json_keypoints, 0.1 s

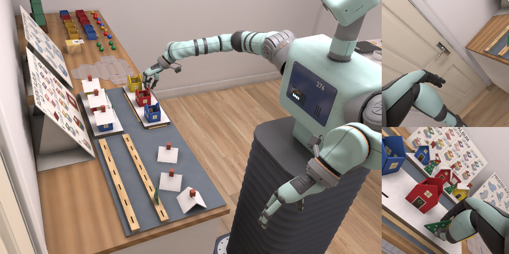R 379 -619 61, 11 -2 -99, 99 -13 12, 5, tips 12 27 105, 13 53 106, 6 36 61. L 405 315 285, 0 0 -100, -100 0 0, 81, tips 13 10 103, 18 -89 104, 3 -90 105. Base. Camera 813 634 849, -37 -70 -60, -91 41 8
{"right": {"points": [365.2, -616.2, 180.6, 366.3, -617.2, 60.0, 391.4, -620.4, 62.9], "thumb": [12.3, 26.6, 104.6], "index": [12.9, 52.9, 105.7], "middle": [5.7, 36.4, 60.9]}, "left": {"points": [405.1, 314.7, 405.2, 354.6, 314.8, 285.3, 455.2, 314.9, 285.0], "thumb": [12.7, 10.3, 103.3], "index": [17.8, -89.0, 104.3], "middle": [3.4, -89.5, 105.3]}, "base": [0.0, 0.0, 0.000]}

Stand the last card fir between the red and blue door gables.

{"right": {"points": [365.5, -616.0, 198.0, 366.8, -617.0, 77.4, 391.7, -620.2, 80.3], "thumb": [12.4, 27.2, 104.7], "middle": [5.2, 36.3, 61.7]}, "left": {"points": [405.1, 315.0, 405.2, 354.5, 314.9, 285.3, 455.1, 315.0, 285.1]}, "base": [0.1, 0.0, 0.000]}
